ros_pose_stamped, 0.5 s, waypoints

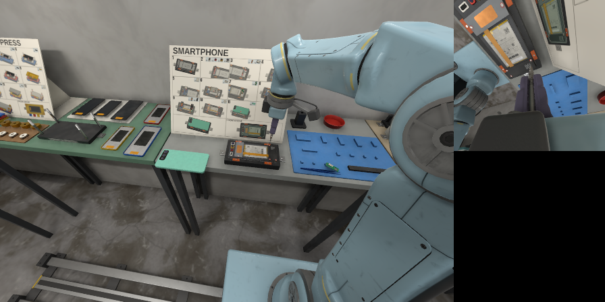R 445 112 102, 0 0 -100, 97 -23 0, 7. Base. Head 8 46. Camera 20 196 427, 69 10 -72, 14 -99 0
pose: {position: {x: 0.4449, y: 0.1123, z: 0.1016}, orientation: {x: -0.784, y: -0.621, z: 0.000, w: 0.000}}
gripper: {position: 0.0070}
base: {forward: 0.0000, left: 0.0000, turn_left: 0.000}
head: {pan: 0.141, tilt: 0.802}

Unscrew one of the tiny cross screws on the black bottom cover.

pose: {position: {x: 0.4466, y: 0.1154, z: 0.1014}, orientation: {x: -0.984, y: -0.176, z: -0.004, w: -0.002}}
gripper: {position: 0.0000}
base: {forward: 0.0000, left: -0.0001, turn_left: 0.000}
